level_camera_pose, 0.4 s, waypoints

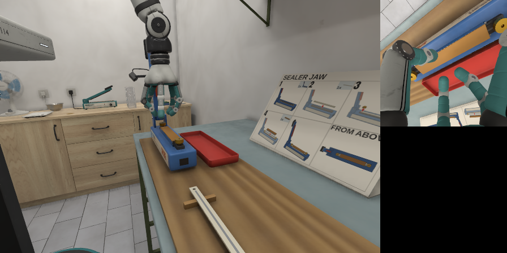R -91 106 599, 0 100 -1, 92 1 39, 37, tips 0 -28 144, 111 -36 131, 15 21 144, -15 21 144, -111 -36 131. Camera 266, -1 25 97, 100 4 0
R477526400500600499592501539037t500500500i500500500m500500500r500500500l500500500

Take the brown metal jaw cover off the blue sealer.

R478529402500600500593500536048t500495502i502499498m504505502r496506502l498499498
